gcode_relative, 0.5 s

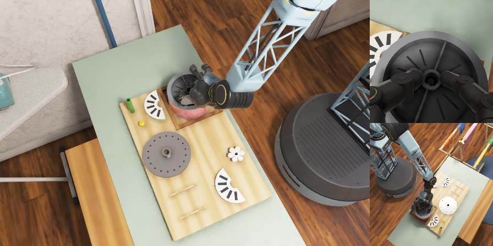R 695 -372 108, 11 -67 -74, -98 -18 2, 22, tips 0 -23 175, 30 94 176, 0 22 178, -30 95 176. Camera 990 136 1076, -20 -38 -90, -85 52 -3

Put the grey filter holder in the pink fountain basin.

G91 G1 X0.2 Y0.3 Z-0.2 A0.0 B0.0 C0.0 S42.1
M100 (thumb) 0.0 -23.4 3.8
M100 (index) 0.0 20.0 -11.2
M100 (middle) 0.0 26.9 7.2
M100 (ring) 0.0 19.6 -11.1
